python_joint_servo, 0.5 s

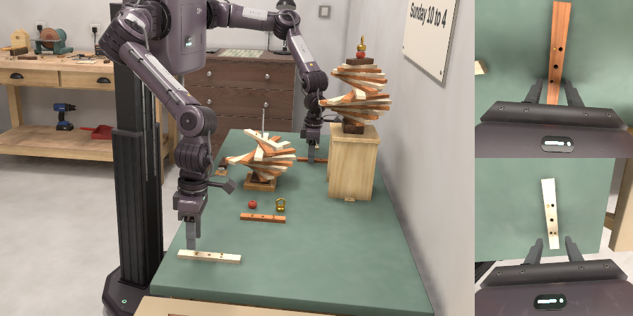R joints 85 66 -123 59 -55 16 -107, 445 -583 52, 0 0 -100, 27 -96 0, 44. L joints 86 25 -127 74 -52 5 -21, 523 188 15, 0 1 -100, 28 -96 -1, 44. Torso joints 827. Base. Camera 924 -1475 627, -36 87 -34, 92 39 2
right.servo_j([1.480, 1.154, -2.139, 1.036, -0.969, 0.280, -1.860])
right.gripper.move(0.044)
left.servo_j([1.493, 0.440, -2.210, 1.298, -0.903, 0.094, -0.371])
left.gripper.move(0.044)
torso.move(0.827)
base.move(0.000, 0.000, 0.000)

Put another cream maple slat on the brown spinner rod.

left.servo_j([1.497, 0.442, -2.209, 1.304, -0.908, 0.095, -0.369])
left.gripper.move(0.000)
